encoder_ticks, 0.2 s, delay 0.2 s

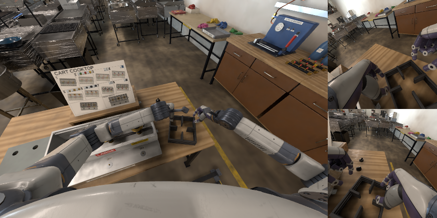R joints 16 56 -37 122 35 -52 67, 487 -187 971, 4 45 -89, 100 -9 0, 17, tips 15 24 124, 15 69 125, 6 43 75, -10 40 66, -22 39 60. L joints 45 18 -69 108 18 -80 73, 498 -54 972, -2 -22 -97, -100 9 0, 17, tips 15 -24 124, 16 -69 125, 6 -43 74, -10 -40 66, -22 -39 60. Torso joints 819. Base. Head 0 52. Camera 125 -1 1523, 62 0 -79, 0 -100 0
2231,2681,1625,3432,2444,1451,2806,17,15,24,124,15,69,125,6,43,75,-10,40,66,-22,39,60,2556,2254,1268,3271,2258,1133,2879,17,15,-24,124,16,-69,125,6,-43,74,-10,-40,66,-22,-39,60,819,0,0,2048,2047,2639

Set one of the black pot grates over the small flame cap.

2188,2664,1619,3395,2397,1497,2810,17,15,25,124,15,69,125,6,44,74,-10,40,66,-21,39,59,2526,2251,1250,3231,2227,1189,2875,17,15,-24,124,15,-70,125,6,-43,74,-10,-40,66,-21,-39,60,819,0,0,2048,2047,2639
